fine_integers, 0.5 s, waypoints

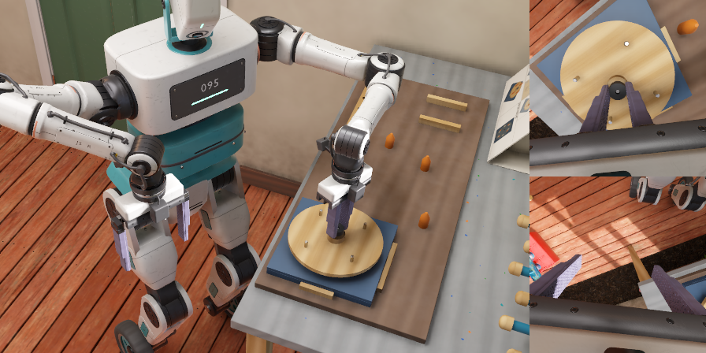R 350 -280 181, 0 0 -100, 0 100 0, 128. L 482 124 105, 0 0 -100, -10 100 0, 29. Base. Camera 1240 -733 1312, -56 47 -68, 61 79 4
34975,-28002,18071,12,-31413,-6,12800,48239,12435,10536,1498,-31358,70,2891,0,0,0

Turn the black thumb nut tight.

34982,-28003,18078,11,-31414,-6,12800,48245,12425,10543,-11954,-29016,56,4191,-8,0,-1
